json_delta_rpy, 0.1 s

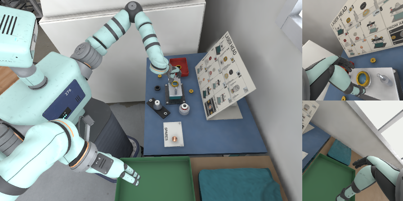R 480 -139 351, 0 0 -100, 100 0 0, 81, tips 13 -10 103, 18 89 104, 3 90 105. L 446 413 134, 0 0 -100, -38 -93 0, 54, tips 13 -5 105, 17 -72 106, 3 -71 105. Base. Camera 636 -160 801, -32 48 -82, 91 41 -11

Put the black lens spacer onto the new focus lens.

{"left": {"position": {"x": -11.5, "y": -0.3, "z": 11.3}, "rotation": {"roll": -0.2, "pitch": 0.1, "yaw": 2.5}, "grip": 0.82}}
